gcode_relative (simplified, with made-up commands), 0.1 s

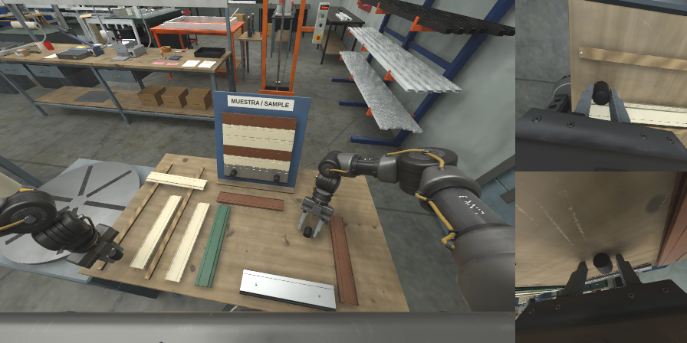R 402 -197 19, -61 33 -72, -48 -87 0, 52. L 303 488 52, 0 0 -100, 96 -26 0, 28. Base. Head 0 49. Camera 128 0 680, 66 0 -75, 0 -100 0

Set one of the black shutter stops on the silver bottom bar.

T1 G91 G1 X0.2 Y0.1 Z0.4 A0.1 B0.4 C0.0 S51.7
T2 G91 G1 X0.0 Y0.0 Z0.0 A0.0 B0.0 C0.0 S0.3
